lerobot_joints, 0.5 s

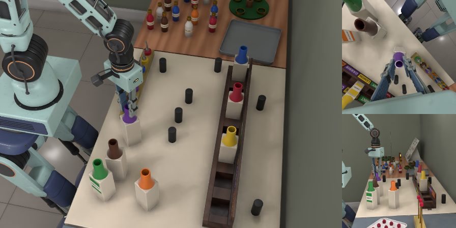R joints -10 -1 -8 140 0 40 122, 311 12 949, 0 1 -100, -87 50 1, 26. Torso joints 340. Base. Camera 606 -750 1903, -13 62 -77, 98 20 0
{"j1.pos": -10.5, "j2.pos": -0.5, "j3.pos": -8.3, "j4.pos": 140.4, "j5.pos": 0.4, "j6.pos": 40.3, "j7.pos": 121.8, "grip.pos": 19, "t1.pos": 340.1, "forward.pos": 0.0, "left.pos": 0.0, "turn_left.pos": 0.0}

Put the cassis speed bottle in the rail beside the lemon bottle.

{"j1.pos": -10.0, "j2.pos": -2.6, "j3.pos": -8.8, "j4.pos": 136.6, "j5.pos": -0.1, "j6.pos": 46.0, "j7.pos": 118.5, "grip.pos": 0, "t1.pos": 340.1, "forward.pos": 0.0, "left.pos": 0.0, "turn_left.pos": 0.0}
